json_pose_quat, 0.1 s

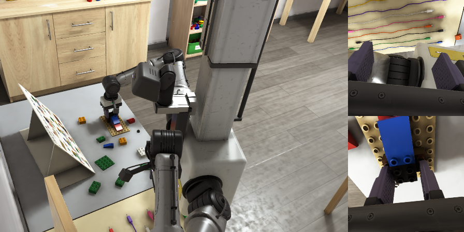R 293 -562 45, 0 0 -100, 93 37 0, 41. L 200 222 427, 1 1 -100, 1 -100 -1, 94. Base. Camera 354 781 1182, -22 -74 -64, -98 19 11
{"right": {"position": [0.293, -0.562, 0.045], "rotation": [0.002, -0.563, -0.826, -0.001], "gripper": 0.041}, "left": {"position": [0.200, 0.222, 0.427], "rotation": [0.005, -1.000, -0.005, -0.003], "gripper": 0.094}, "base": [0.000, 0.000, 0.000]}

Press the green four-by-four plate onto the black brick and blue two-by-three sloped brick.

{"left": {"position": [0.199, 0.222, 0.427]}}
